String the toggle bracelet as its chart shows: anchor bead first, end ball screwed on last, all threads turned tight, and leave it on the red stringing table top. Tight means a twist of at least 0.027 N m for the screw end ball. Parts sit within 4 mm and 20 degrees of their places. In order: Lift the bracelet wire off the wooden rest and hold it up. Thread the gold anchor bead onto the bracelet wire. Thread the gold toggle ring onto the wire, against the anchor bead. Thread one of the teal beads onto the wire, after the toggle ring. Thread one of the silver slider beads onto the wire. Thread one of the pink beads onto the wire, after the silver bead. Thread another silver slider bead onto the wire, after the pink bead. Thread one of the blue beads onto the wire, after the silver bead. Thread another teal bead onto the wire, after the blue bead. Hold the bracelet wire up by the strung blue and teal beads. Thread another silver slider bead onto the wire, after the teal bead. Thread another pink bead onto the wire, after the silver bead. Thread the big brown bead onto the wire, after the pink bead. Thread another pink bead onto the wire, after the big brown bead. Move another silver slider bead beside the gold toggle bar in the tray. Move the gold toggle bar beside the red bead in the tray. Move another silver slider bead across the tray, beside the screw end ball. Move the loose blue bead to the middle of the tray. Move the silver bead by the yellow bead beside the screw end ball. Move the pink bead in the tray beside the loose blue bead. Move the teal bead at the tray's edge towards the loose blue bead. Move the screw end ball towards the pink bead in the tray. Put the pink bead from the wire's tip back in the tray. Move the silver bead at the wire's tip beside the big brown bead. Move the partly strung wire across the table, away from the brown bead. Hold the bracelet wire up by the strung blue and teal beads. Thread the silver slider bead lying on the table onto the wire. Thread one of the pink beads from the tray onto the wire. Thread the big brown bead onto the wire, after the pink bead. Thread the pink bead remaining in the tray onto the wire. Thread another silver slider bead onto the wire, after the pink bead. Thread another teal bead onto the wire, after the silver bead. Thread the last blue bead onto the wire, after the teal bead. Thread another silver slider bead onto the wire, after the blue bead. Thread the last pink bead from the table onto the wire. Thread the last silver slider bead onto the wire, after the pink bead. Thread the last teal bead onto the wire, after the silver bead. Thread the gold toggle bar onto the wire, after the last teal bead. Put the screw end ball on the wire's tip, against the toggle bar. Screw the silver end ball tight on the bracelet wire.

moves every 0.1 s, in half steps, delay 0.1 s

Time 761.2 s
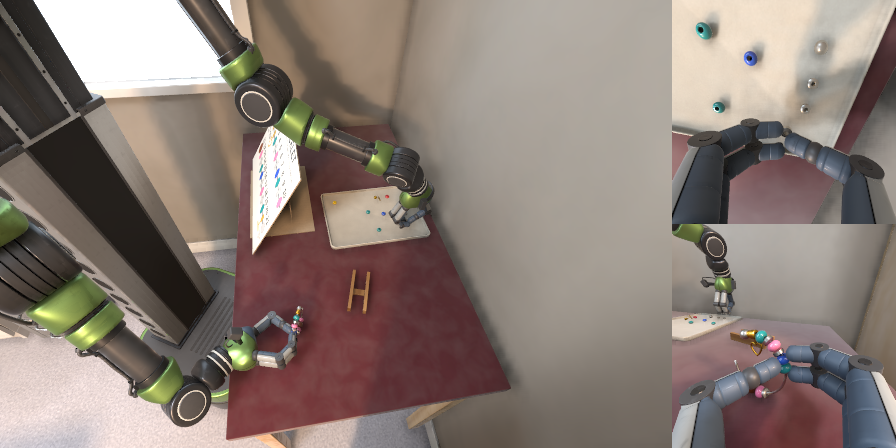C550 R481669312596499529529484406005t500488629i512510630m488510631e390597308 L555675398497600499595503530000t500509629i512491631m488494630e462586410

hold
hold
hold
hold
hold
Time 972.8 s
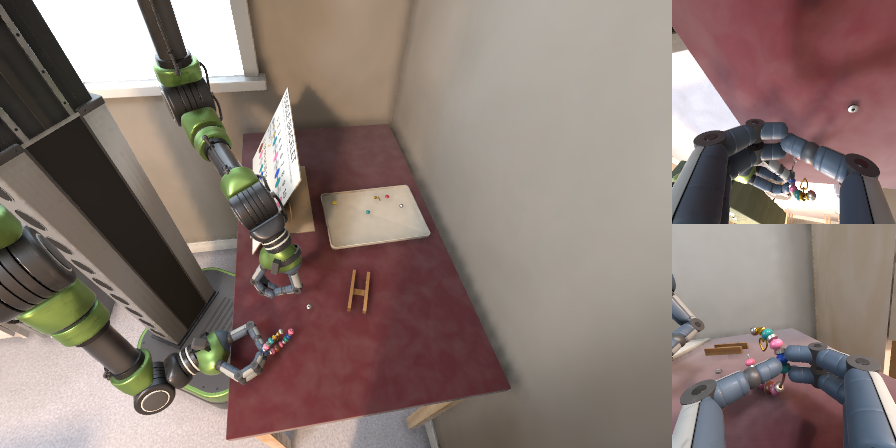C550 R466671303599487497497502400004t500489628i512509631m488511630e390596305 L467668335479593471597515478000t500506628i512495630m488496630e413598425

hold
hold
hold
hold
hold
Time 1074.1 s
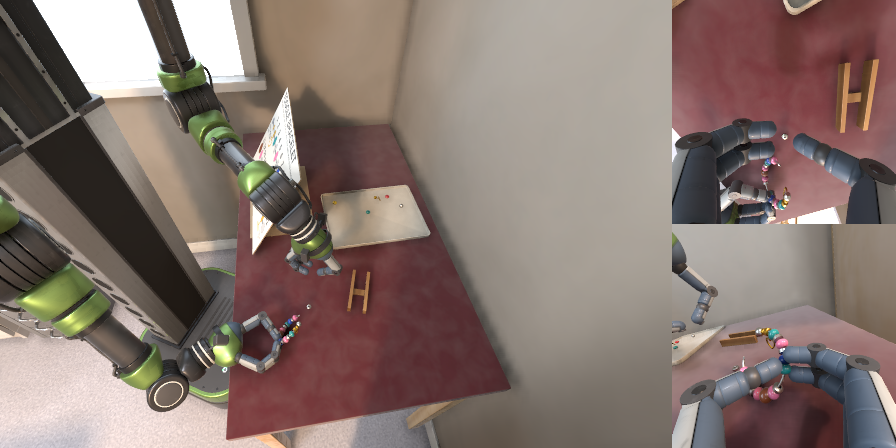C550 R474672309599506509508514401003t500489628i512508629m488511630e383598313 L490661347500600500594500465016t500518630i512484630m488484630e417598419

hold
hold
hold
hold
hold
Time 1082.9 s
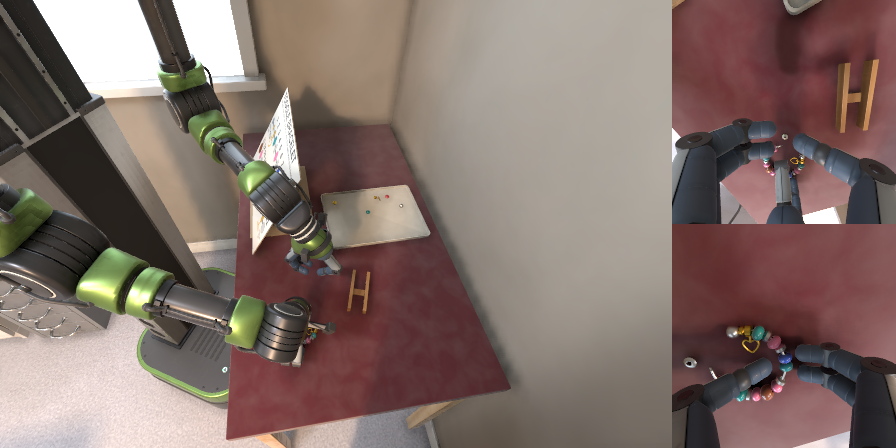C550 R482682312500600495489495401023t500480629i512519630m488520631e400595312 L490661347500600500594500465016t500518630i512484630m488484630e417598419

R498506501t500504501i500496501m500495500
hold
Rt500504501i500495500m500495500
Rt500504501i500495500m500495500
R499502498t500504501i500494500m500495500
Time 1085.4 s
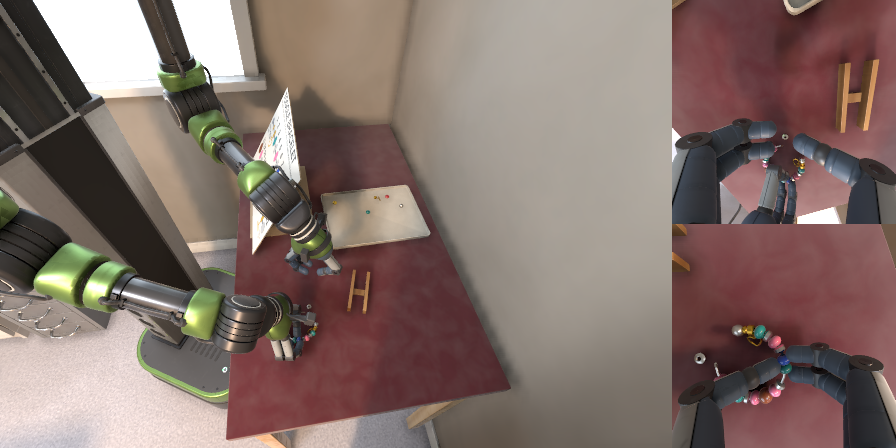C550 R482680312530595489488493401005t500488628i512511630m488511630e382598316 L489661347500600500594500465016t500518630i512484630m488484630e417598419

R493484503493492457500
R493486503493490457500
R494486505493488457500
R493488503495486458500
R493490503495484458500
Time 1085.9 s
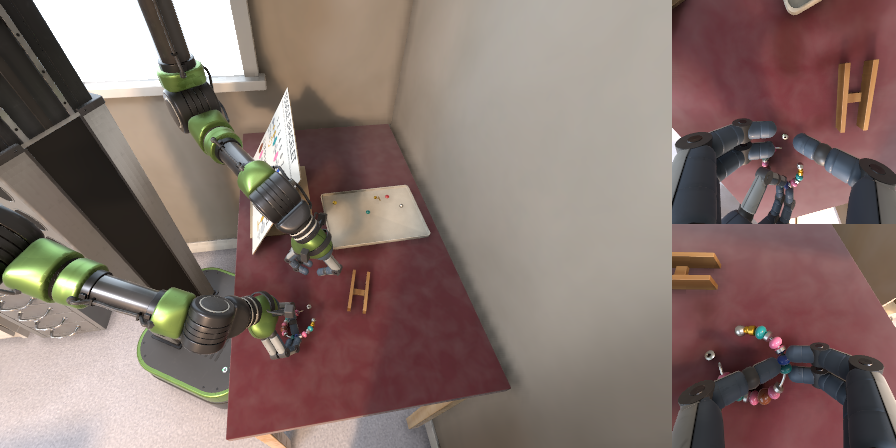C550 R481676313558580488492492401005t500488628i512511630m488511630e370597318 L489661347500600500594500465016t500518630i512484630m488484630e417598419

R493490503497484458500
R491492505497486458500
R491490505499488457500
R488492504499488457500
R488492502499488454500
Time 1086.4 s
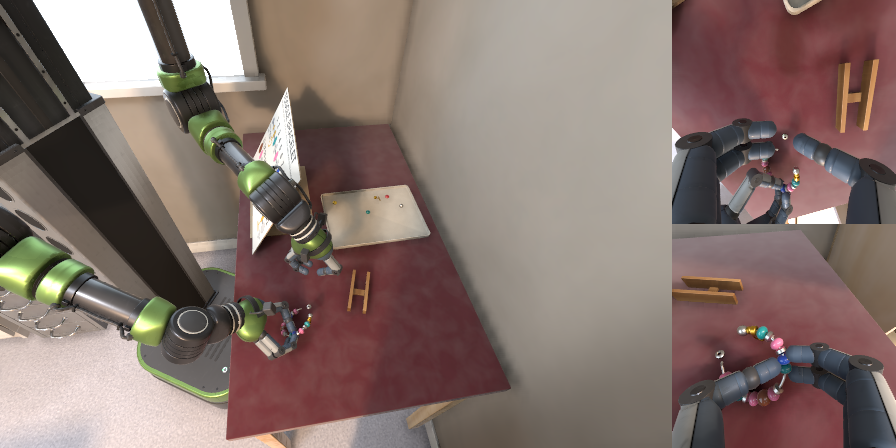C550 R480674313579561494499491400005t500488628i512511630m488511630e364597320 L490661347500600500594500465016t500518630i512484630m488484630e417598419

R488492502499490454500
R487492500501492456500
R487492500501494456500
R486492498502494455500
R485490497502496455500
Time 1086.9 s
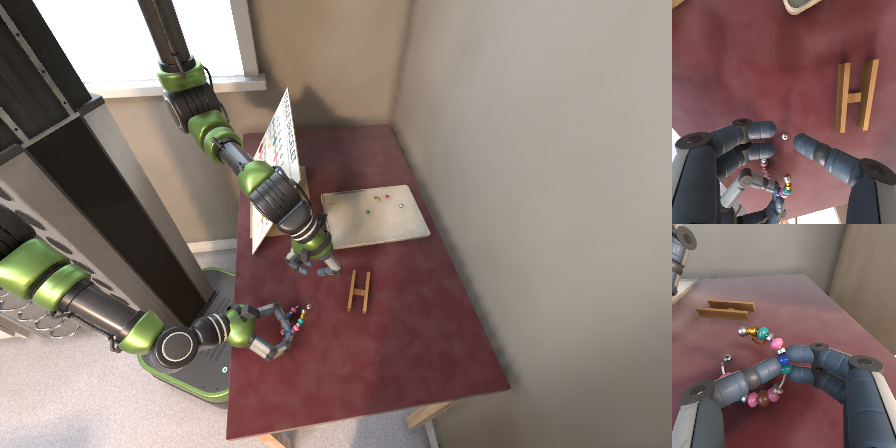C550 R479673314593537499503492400005t500489628i512510630m488511630e364597322 L490662347500600500594500465016t500518630i512484630m488484630e417598419

R482488497502496455500
R479488486503494456500
R476490476506492459500
R476494470508490468500
R481498469508492478500
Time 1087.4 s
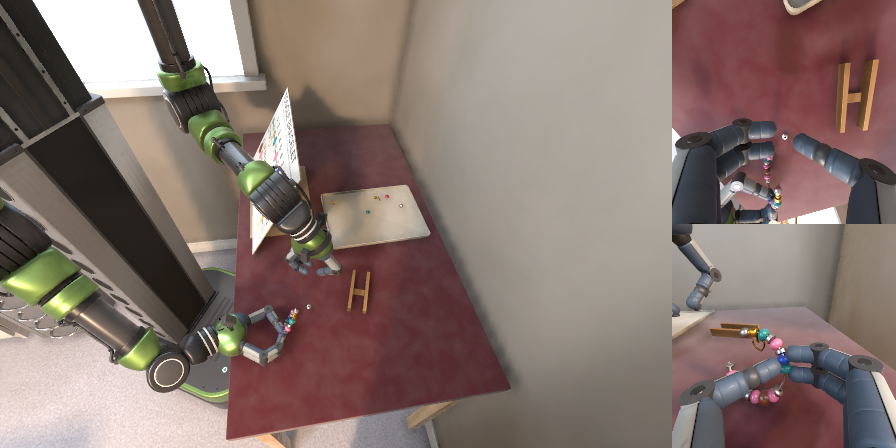C550 R476671312599512503504493400005t500489628i512510630m488511630e372598320 L490661347500600500594500465016t500518630i512484630m488484630e417598419

R485500478
hold
hold
hold
hold
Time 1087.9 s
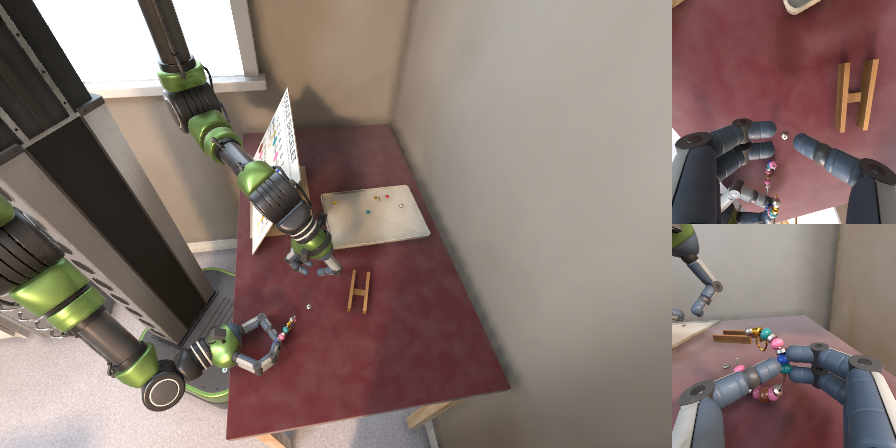C550 R473670308600502507507496400005t500489628i512510630m488511630e379598316 L490661347500600500594500465016t500518630i512484630m488484630e417598419

hold
hold
hold
hold
hold
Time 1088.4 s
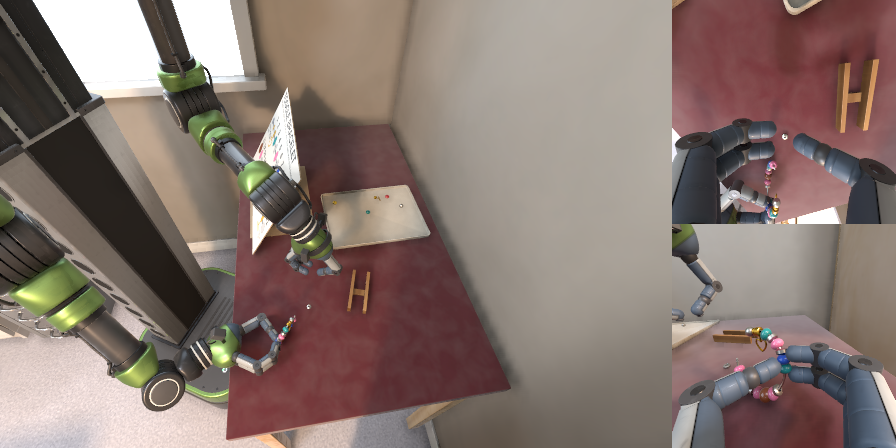C550 R473670308600502507507496400005t500489628i512510630m488511630e379598316 L490662347500600500594500465016t500518630i512484630m488484630e417598419

hold
hold
hold
hold
hold
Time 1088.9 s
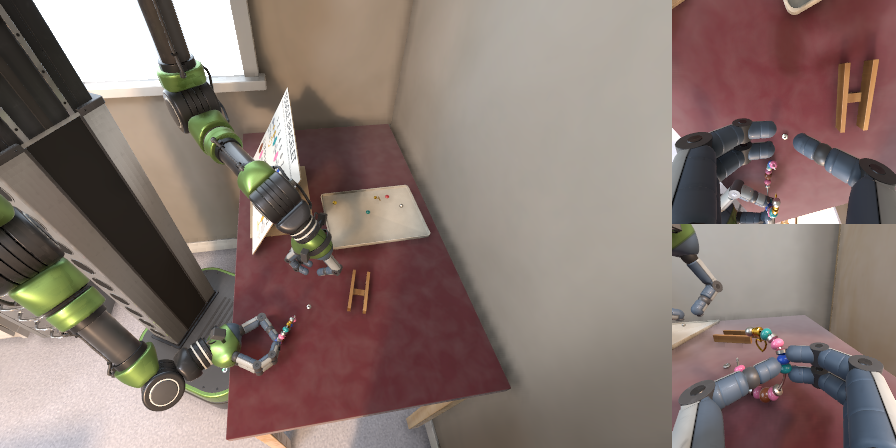C550 R473670308600502507507496400005t500489628i512510630m488511630e379598316 L489661347500600500594500465016t500518630i512484630m488484630e417598419

hold
hold
hold
Ri500496499m500495497
hold
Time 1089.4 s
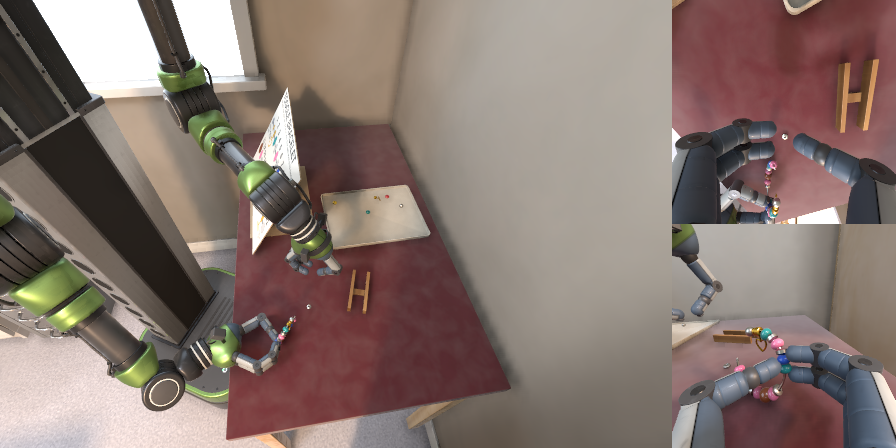C550 R473670308600502507507496400005t500489628i512510630m488511630e379598316 L489661347500600500594500465016t500518630i512484630m488484630e417598419

hold
hold
hold
hold
L495510484500504500500
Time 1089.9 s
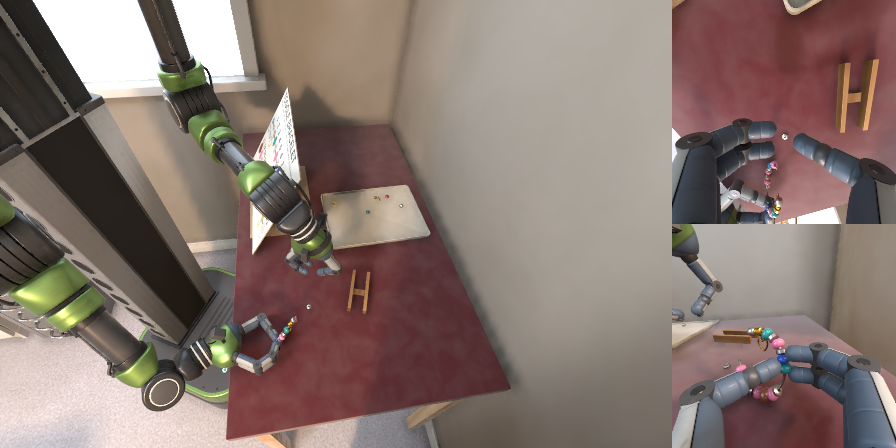C550 R473670308600502507507496400005t500489628i512510631m488511630e379598316 L489661347500600500594500465016t500518630i512484630m488484630e417598419

L490526465500508500500
L482554440500510500500
L478578425500512500500
L478582431500512500500
L485570446499510498500
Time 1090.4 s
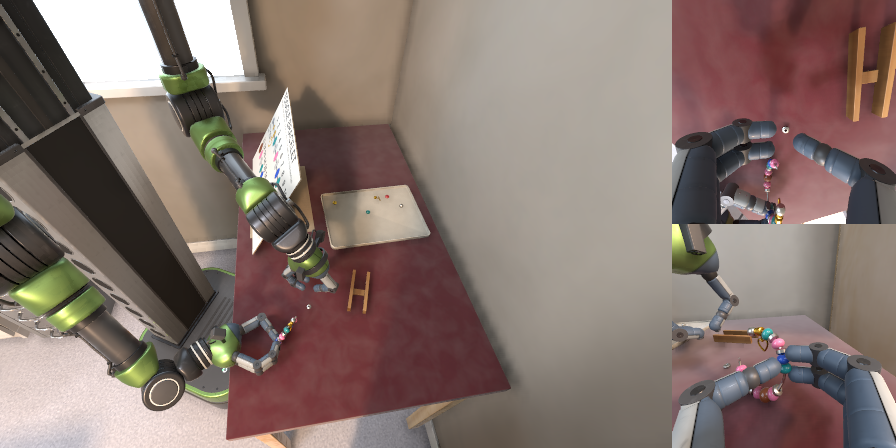C550 R473670308600502507507496400005t500489628i512510631m488511630e379598316 L488668340500600500592500461016t500518630i512484630m488484630e420598415

L489546468
R498498501
L496510495498502501500
L497502500
hold
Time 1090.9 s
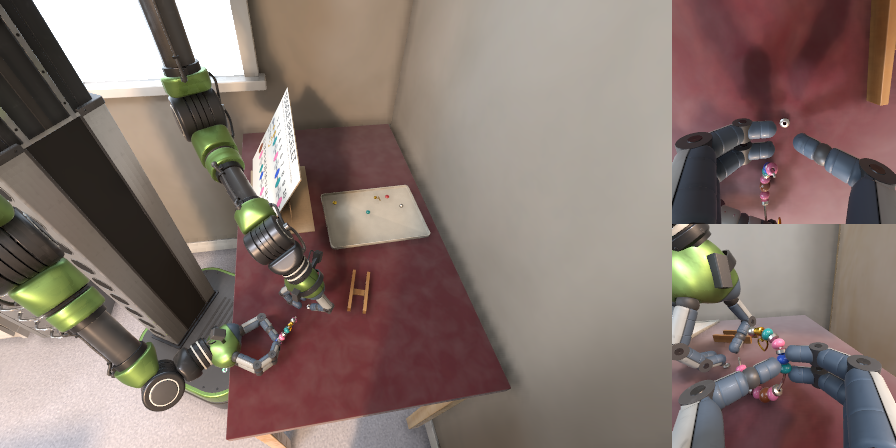C550 R473670308600502507507496400005t500489628i512510631m488511630e379598316 L486677333500600500590500457016t500518630i512484630m488484630e424597409

hold
hold
hold
hold
hold
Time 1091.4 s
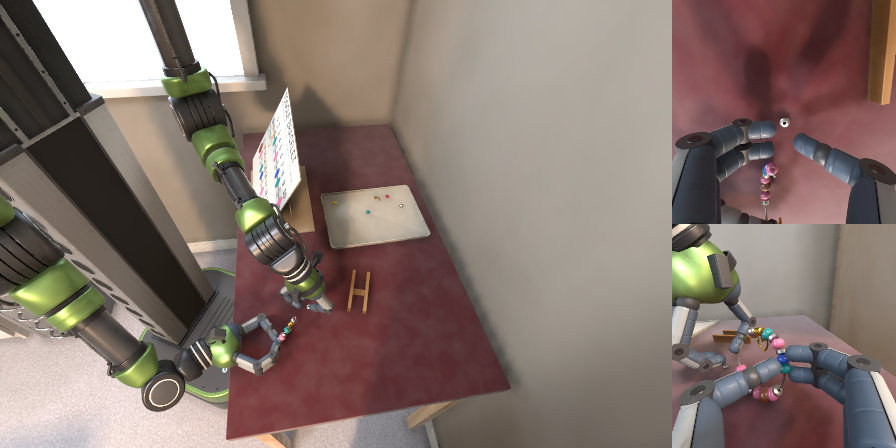C550 R473670308600502507507496400005t500489628i512510631m488511630e379598316 L486677332500600500590500457016t500518630i512484630m488484630e424597409

L500508503501500502500
L500518503504500505500
L501526502
L501526502
L500520503
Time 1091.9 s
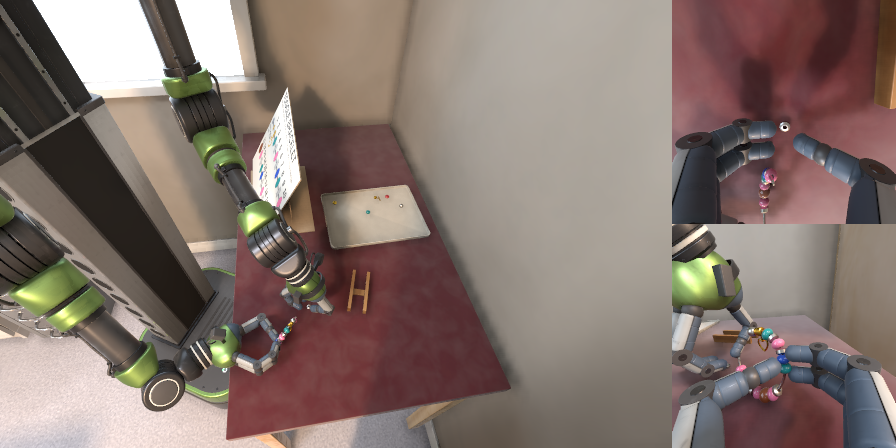C550 R473670308600502507507496400005t500489628i512510631m488511630e379598316 L486680333498600501590502457016t500518630i512484630m488484630e425597408

Rt500504498i500496497
hold
hold
hold
hold
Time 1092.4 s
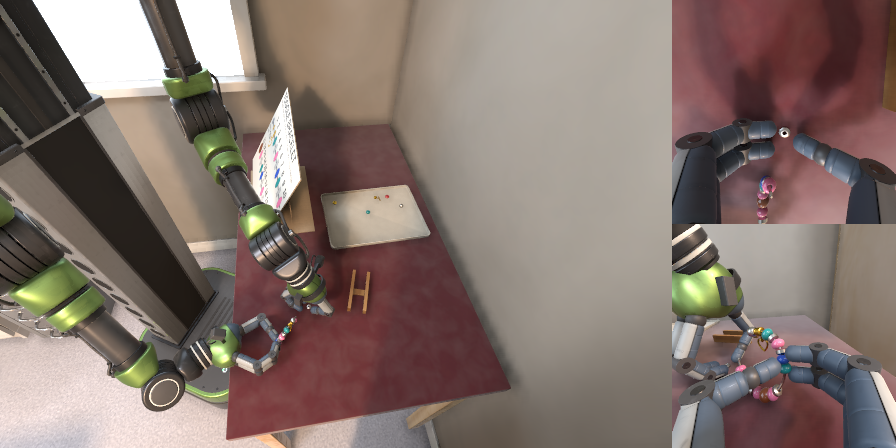C550 R473670308600502507507496400005t500488628i512510631m488511630e379598316 L486682333498600502590503457016t500518630i512484630m488484630e425596407

hold
hold
hold
hold
hold
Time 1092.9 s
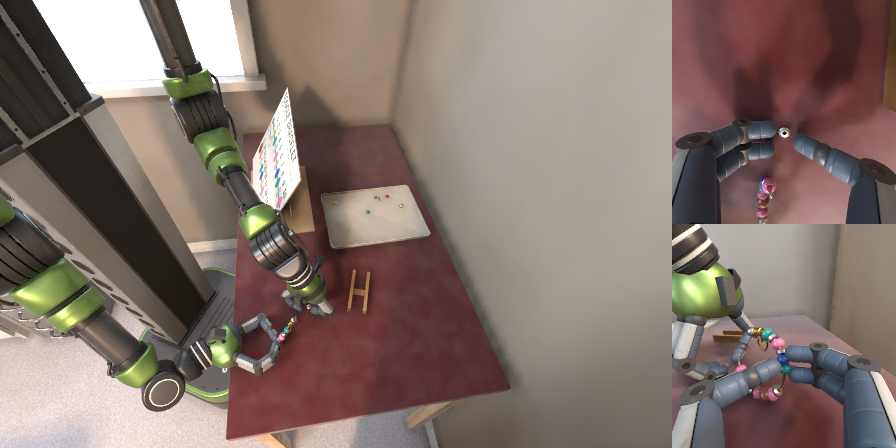C550 R473670308600502507507496400005t500488628i512510631m488511630e379598316 L486682333498600502590503457016t500518630i512484630m488484630e425596407

hold
hold
hold
L499502498
L499506498t500495500i500504500m500504500
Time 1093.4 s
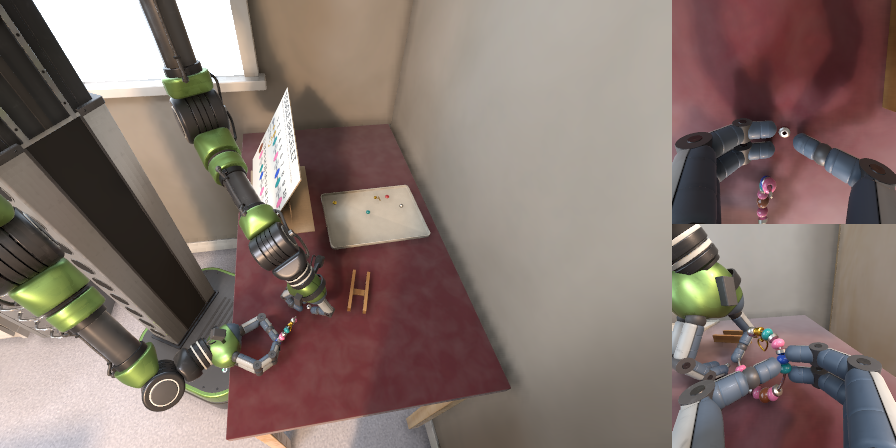C550 R473670308600502507507496400005t500488628i512510631m488511630e379598316 L486682333498600502590503457016t500518630i512484630m488484630e425596407

L499506498i500505500m500505500
Lt500495499m500505500
Lt500495500i500505500m500505500
Lt500495500i500505500m500505500
Li500505500m500505500
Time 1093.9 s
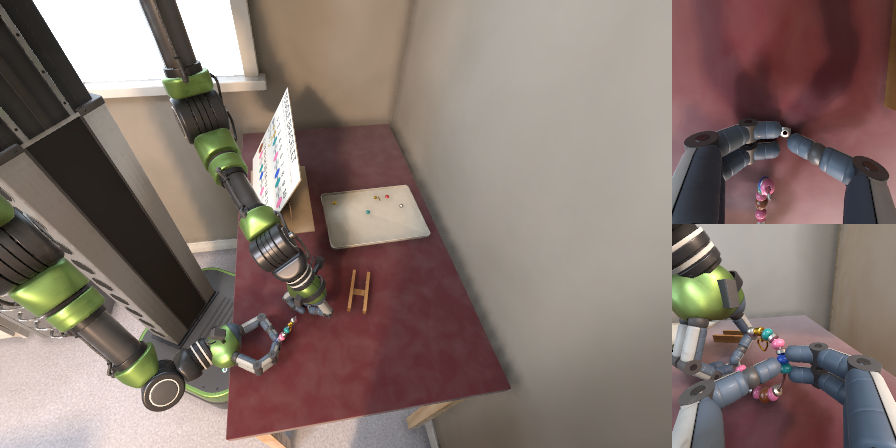C550 R473670308600502507507496400005t500488628i512510631m488511630e379598316 L486683332498600502590503457004t500511629i512490631m488490631e426596406

Lt500501501i500500499m500505500
Lt500499499i500502498m500500499
Lt500497498i500503498m500500499
hold
hold
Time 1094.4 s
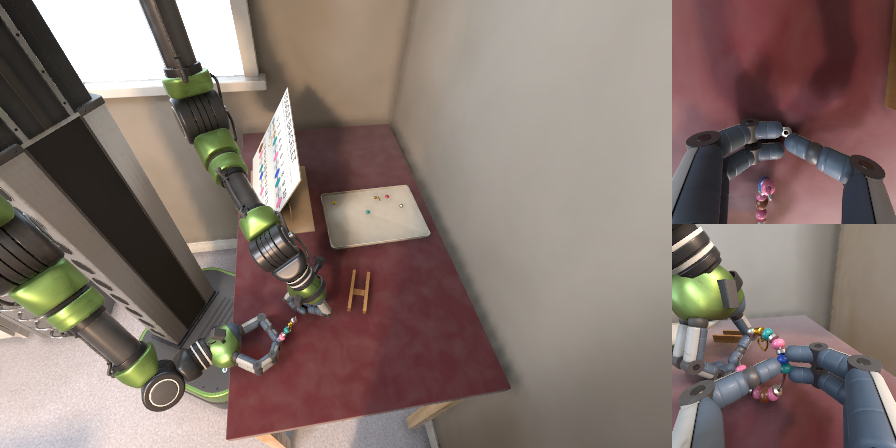C550 R473670308600502507507496400005t500488628i512510631m488511630e379598316 L486683332498600502590503457000t500509628i512490631m488494630e426596406

hold
L498502501
L498504501
hold
L500498503
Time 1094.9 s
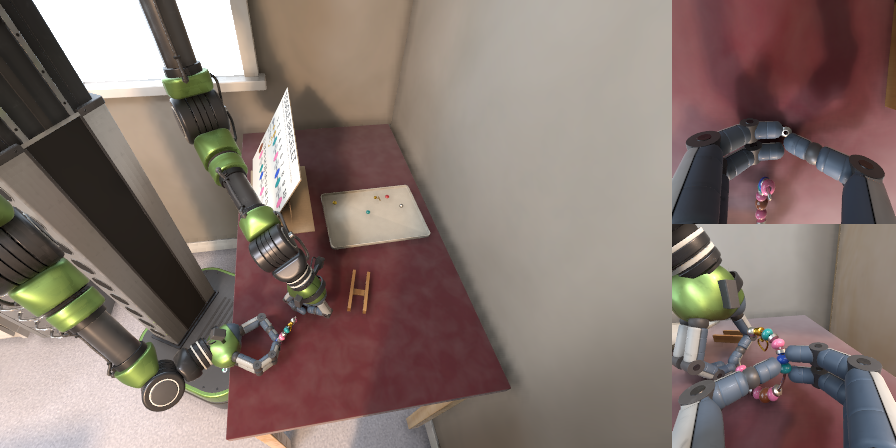C550 R473670308600502507507496400005t500488628i512510631m488511630e379598316 L486683332498600502590503457000t500509628i512490631m488494630e426596406

L500492503
L500482503
L498472501
L498464501
L497460503
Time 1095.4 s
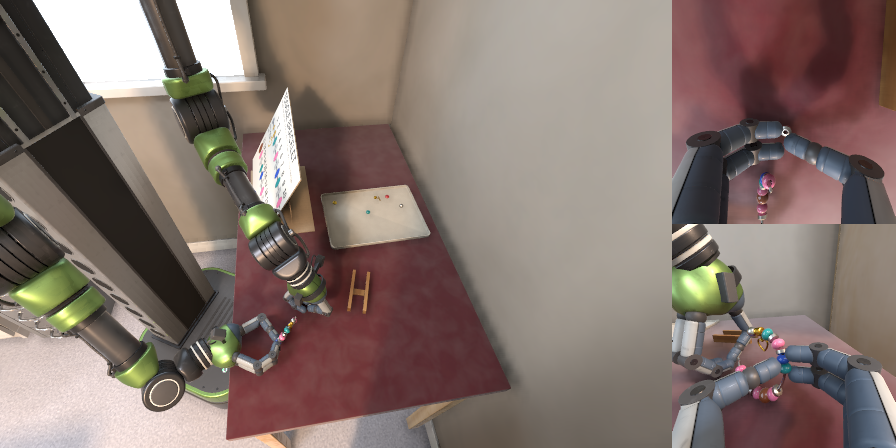C550 R473670308600502507507496400005t500488628i512510631m488511630e379598316 L486681332498600502590503457000t500509628i512490631m488494630e425596407

L497470503
hold
hold
L500496500
hold
